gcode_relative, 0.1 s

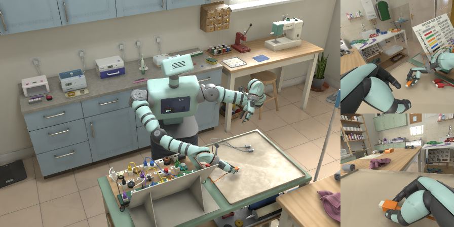R 601 250 33, -24 76 -61, 95 32 1, 6, tips 13 26 104, 13 53 106, 5 37 56. L 430 333 243, 0 -51 -86, -100 0 0, 16, tips 13 -19 105, 12 -59 105, 5 -36 62. Base. Camera 1916 -290 1320, -83 12 -55, 16 99 -2

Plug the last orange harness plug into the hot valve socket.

T1 G91 G1 X0.1 Y0.1 Z3.5 A0.0 B0.0 C0.0 S0.0
T2 G91 G1 X0.0 Y0.0 Z0.0 A0.0 B0.0 C0.0 S16.0
